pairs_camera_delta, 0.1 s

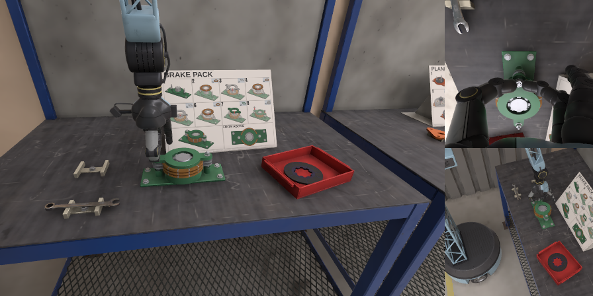R -192 21 703, -4 87 49, -13 -49 86, 9, tips 0 -16 157, 30 99 174, 0 16 160, -30 99 174. Base. Camera 447, 4 -87 -49

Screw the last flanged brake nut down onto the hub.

position x=+1 y=+1 z=+0 rotation rx=+1.0 ry=-23.6 rz=-13.1 grip=+3 thumb thumb_x=+0 thumb_y=-1 thumb_z=+0 index index_x=+0 index_y=+0 index_z=+0 middle middle_x=+0 middle_y=+1 middle_z=+0 ring ring_x=+0 ring_y=-1 ring_z=+0 | base forward=+0 left=+0 turn_left=+0.0
